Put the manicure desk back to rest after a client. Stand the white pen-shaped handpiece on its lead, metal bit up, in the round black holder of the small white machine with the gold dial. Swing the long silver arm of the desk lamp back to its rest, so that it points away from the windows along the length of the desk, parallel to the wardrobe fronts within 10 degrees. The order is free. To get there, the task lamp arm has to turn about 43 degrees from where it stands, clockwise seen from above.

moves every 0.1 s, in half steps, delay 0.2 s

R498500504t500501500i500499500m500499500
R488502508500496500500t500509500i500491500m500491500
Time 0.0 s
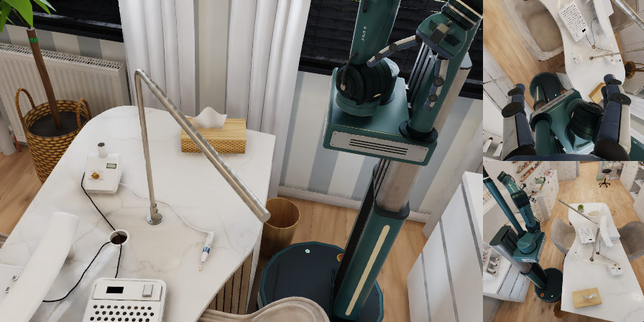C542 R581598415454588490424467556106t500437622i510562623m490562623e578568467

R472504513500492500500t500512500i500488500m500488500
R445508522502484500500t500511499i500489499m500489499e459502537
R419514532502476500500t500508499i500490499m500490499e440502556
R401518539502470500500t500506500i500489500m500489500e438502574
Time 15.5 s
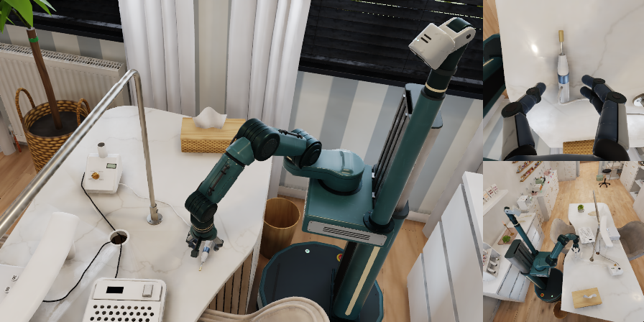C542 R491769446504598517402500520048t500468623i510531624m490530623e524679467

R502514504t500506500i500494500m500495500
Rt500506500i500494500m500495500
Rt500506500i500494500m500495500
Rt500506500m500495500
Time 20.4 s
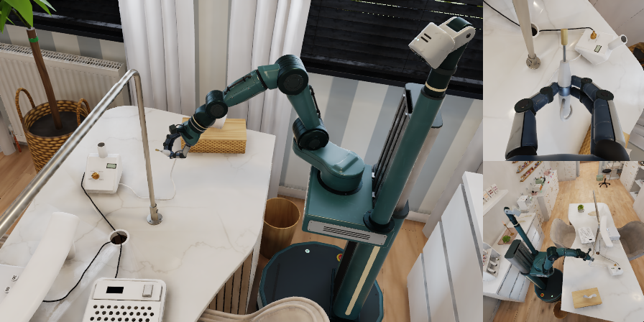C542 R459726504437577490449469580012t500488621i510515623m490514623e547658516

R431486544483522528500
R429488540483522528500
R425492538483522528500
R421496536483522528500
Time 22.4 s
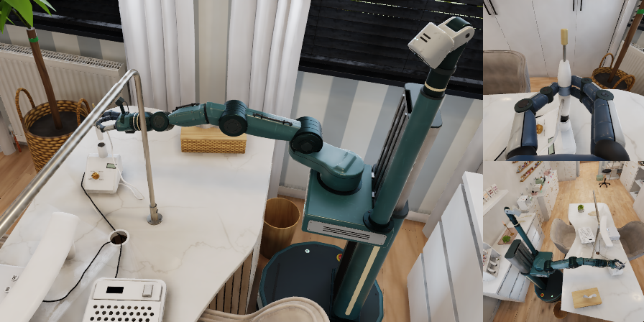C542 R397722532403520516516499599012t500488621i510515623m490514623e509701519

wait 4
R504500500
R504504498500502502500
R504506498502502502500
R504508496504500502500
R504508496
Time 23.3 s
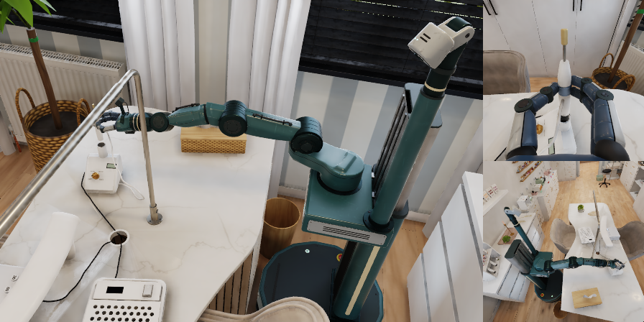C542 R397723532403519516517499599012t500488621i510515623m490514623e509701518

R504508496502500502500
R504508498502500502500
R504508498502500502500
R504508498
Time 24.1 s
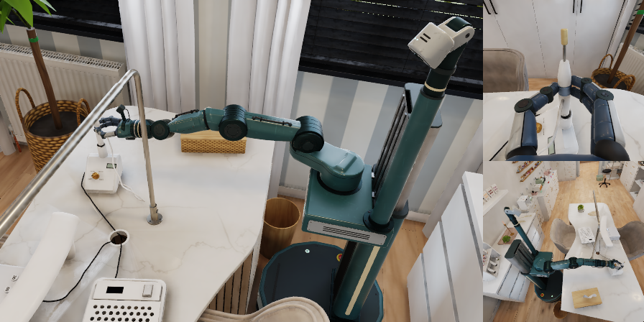C542 R397727530403517517517497599012t500488621i510515623m490514623e509705518

R504508500
R504510500t500526485i500476489m500475487
R504508500
R504508500e494506498
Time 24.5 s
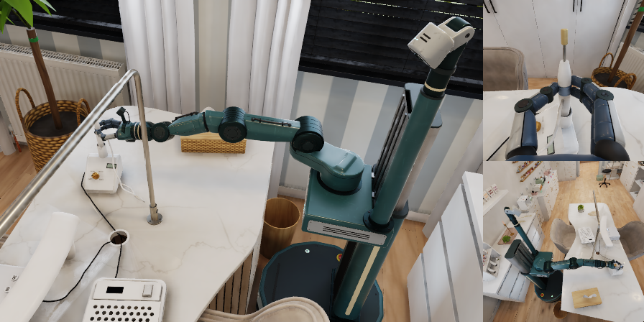C542 R397729530403517517517497599012t500488621i510515623m490514623e509707518

R504508502e494510500
R502508502e498514500
R504508500e500514500
R504510500e496508498
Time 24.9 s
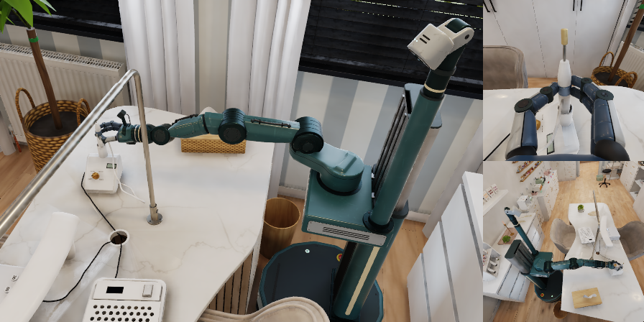C542 R397732530403517517517497599012t500488621i510515623m490514623e509709518

R504508502
R502510500
R502508500
R504510500
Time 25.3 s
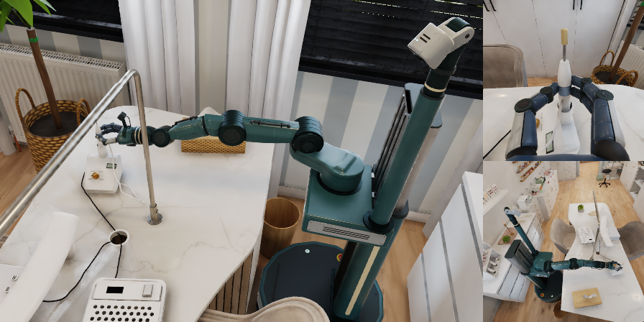C542 R397734530403517517517497599012t500488621i510515623m490514623e509710518

R504508500
R504508500
R504508500
R504508500
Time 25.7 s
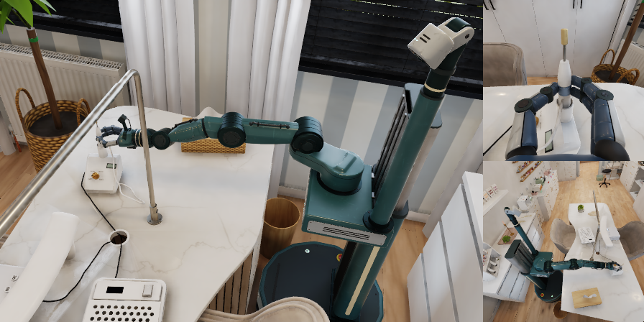C542 R397737530403517517517497599012t500488621i510515623m490514623e508712518

R502508500
R502506500
hold
hold
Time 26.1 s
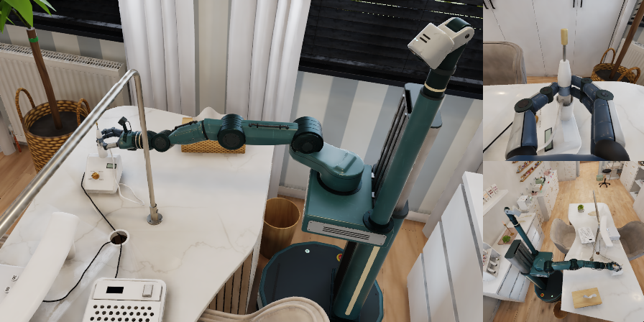C542 R397739530403517517517497599012t500488621i510515623m490514623e508714518

R504500502t500515493i500486495m500485494
Rt500501500i500499500m500498500
Rt500499500i500501500m500501500
Rt500498500i500502500m500503500
Rt500497499i500503499m500503499
Rt500493500i500507500m500507500
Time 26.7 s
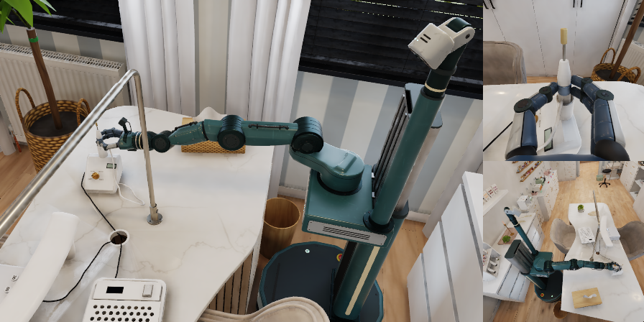C542 R397739530403517517517497599015t500486622i510516624m490516623e508715518

Rt500484500i500514500m500514500
Rt500477501i500521500m500521500
R504498500t500479501i500519500m500519500
Rt500487500
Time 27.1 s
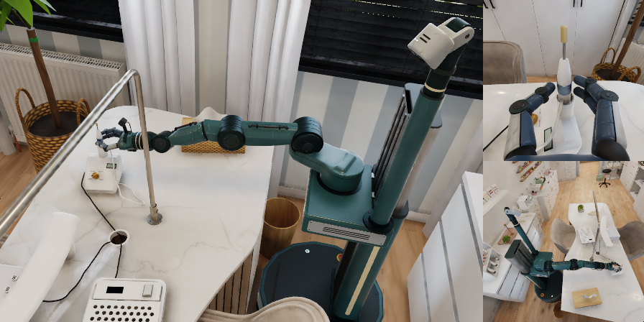C542 R397740530403517517517497599030t500478622i510523624m490523623e508715518

hold
hold
hold
hold
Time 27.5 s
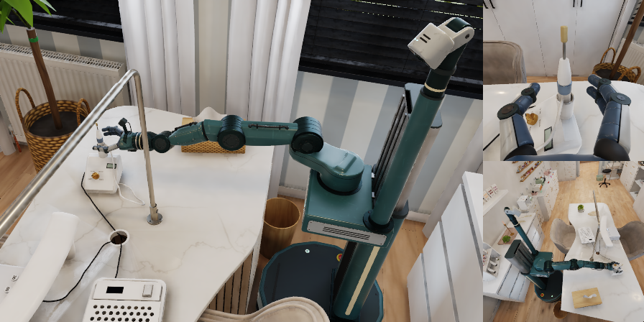C542 R397740530403517517517497599069t500458622i510541624m490541623e508715518

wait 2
R508496500
R520494499
R538488495
R554482492
R566474490
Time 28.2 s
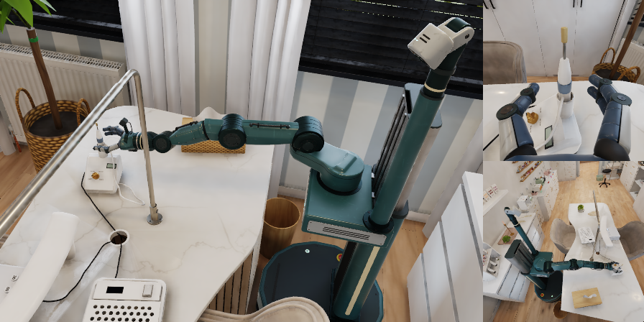C542 R399739530403517517517497599069t500458622i510542624m490542623e509713518

R574464488
R574456488
R566452488
R552458491
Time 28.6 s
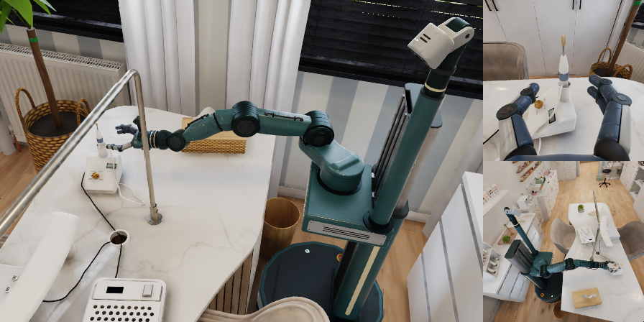C542 R412734528403517517517497598069t500458622i510542624m490542623e520701521

R536470495
R520482497
R510490498
hold
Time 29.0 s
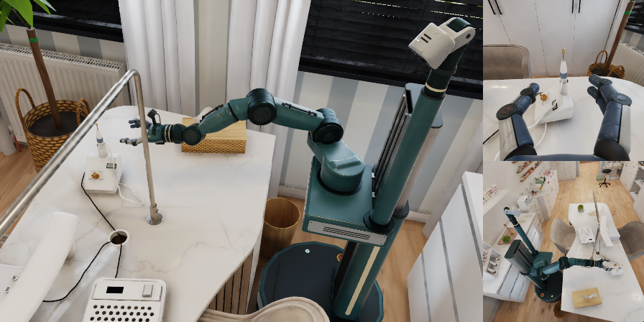C542 R423726526403517517517497599069t500458622i510542624m490542623e529690522

R502498500
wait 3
R502498500
R500496500
hold
R502498500
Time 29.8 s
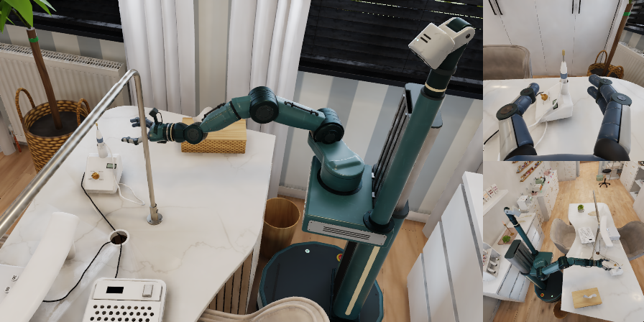C542 R424725525403517517517497599069t500458622i510542624m490542623e530689522

hold
hold
hold
hold
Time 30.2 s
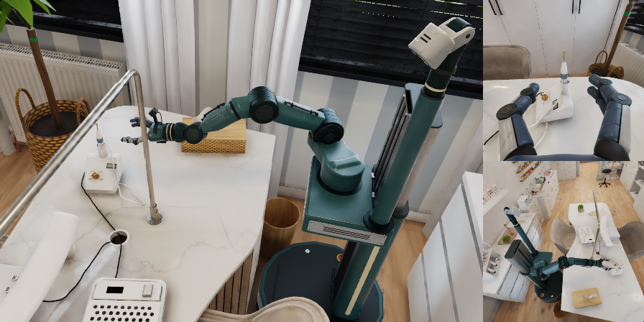C542 R424725525403517517517497599069t500458622i510542624m490542623e530689522

hold
hold
hold
hold
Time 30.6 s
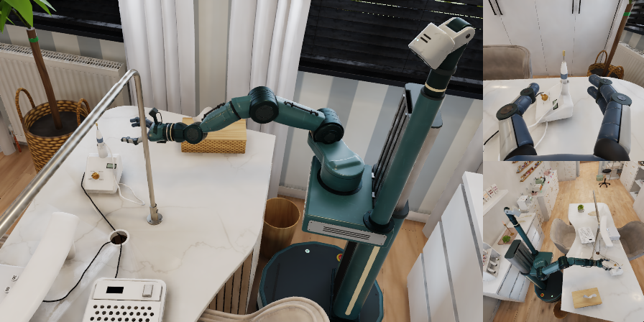C542 R424725525403517517517497599069t500458622i510542624m490542623e530689522

done
